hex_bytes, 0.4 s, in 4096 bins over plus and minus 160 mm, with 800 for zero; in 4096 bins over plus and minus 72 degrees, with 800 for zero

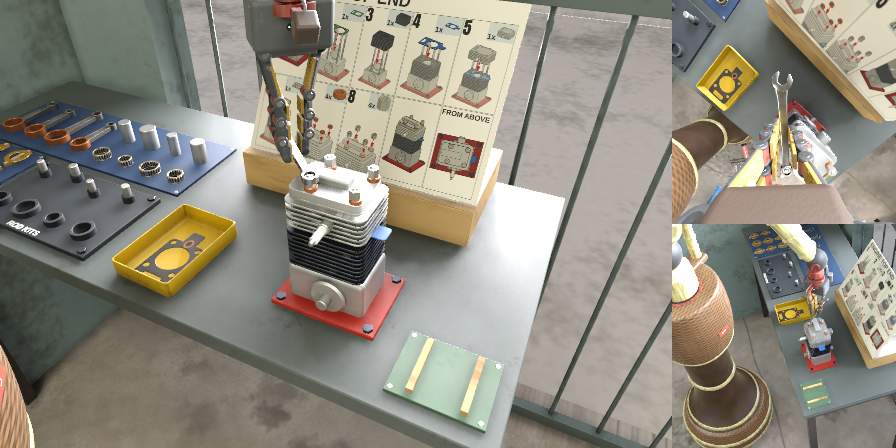R -59 319 578, -3 100 -1, 95 3 32, 13. Camera 542, -1 62 78, 100 1 0

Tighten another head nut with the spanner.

7F181B7FC808800840FFF
